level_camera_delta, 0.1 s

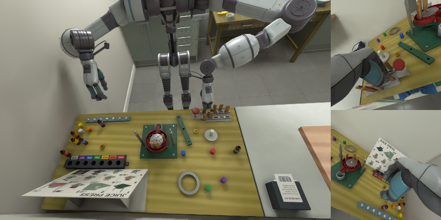R -395 552 513, 0 100 -1, -2 -1 -100, 41, tips 21 27 153, 34 89 154, 9 88 155. L 152 809 551, 0 100 0, -10 0 100, 0, tips 21 -47 153, 24 -69 155, 9 -55 79. Base. Camera 899, -10 82 56, 99 13 0

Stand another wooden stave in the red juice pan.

R500500500500500500499t500500500i500500500m500500500 L500485500500500500501t502488496i502513496m500500500 B500500500
